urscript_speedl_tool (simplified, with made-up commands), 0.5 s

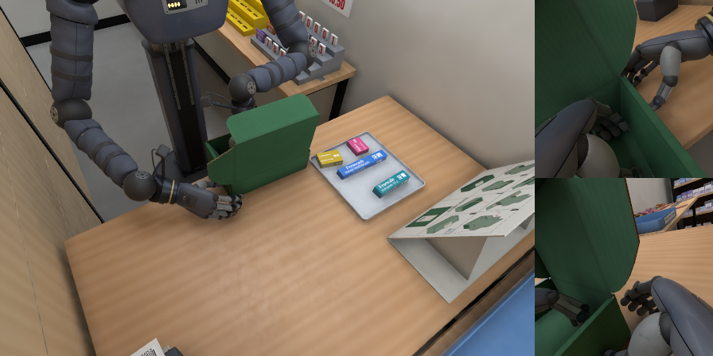R -76 701 492, 63 53 57, 72 -12 -69, 63, tips 14 7 124, 21 86 125, 4 86 125, -12 86 122, -28 88 109. L -63 709 578, -23 97 -11, -39 1 92, 53, tips 15 -13 125, 21 -80 125, 3 -81 126, -14 -83 123, -27 -83 109. Base. Camera 734, 3 79 61, 100 -4 0

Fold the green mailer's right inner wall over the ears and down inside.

right: speedl(in_tool([0.000, 0.000, 0.000, 0.00, 0.00, 0.00]), a=5)
right: rq_move(89)
right: set_thumb([0.002, 0.001, 0.002])
right: set_index([0.000, 0.000, 0.000])
right: set_middle([0.000, 0.000, 0.000])
right: set_ring([0.000, 0.000, 0.000])
right: set_little([0.000, 0.000, 0.000])
left: speedl(in_tool([0.016, 0.001, 0.000, 0.00, 0.01, 0.01]), a=5)
left: rq_move(115)
left: set_thumb([0.000, 0.000, 0.000])
left: set_index([0.000, 0.000, 0.000])
left: set_middle([0.000, 0.003, 0.000])
left: set_ring([0.003, 0.003, -0.002])
left: set_little([0.000, 0.000, 0.000])
set_base([0.000, 0.000, 0.000])
